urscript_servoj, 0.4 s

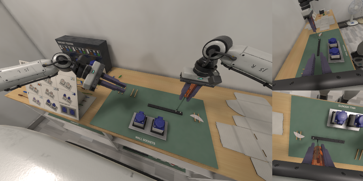R joints 89 29 -84 87 -91 95 -122, 507 -128 166, 0 0 -100, -1 100 0, 25. L joints 47 81 -53 117 -54 48 -69, 431 187 215, 26 -79 -55, -96 -18 -19, 20. Torso joints 378. Base. Camera 145 24 546, 64 21 -74, 31 -95 0
servoj([1.5526, 0.4990, -1.4735, 1.5148, -1.5905, 1.6553, -2.1346]) # right
rq_move(206) # right
servoj([0.8274, 1.4149, -0.9172, 2.0490, -0.9411, 0.8292, -1.1995]) # left
rq_move(215) # left
set_torso([0.378])
set_base([0.000, 0.000, 0.0000])

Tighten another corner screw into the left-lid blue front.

servoj([1.6096, 0.4896, -1.4417, 1.4987, -1.5452, 1.7183, -2.1357]) # right
rq_move(255) # right
servoj([0.8268, 1.4159, -0.9172, 2.0492, -0.9399, 0.8286, -1.2010]) # left
set_base([0.000, 0.000, -0.0004])
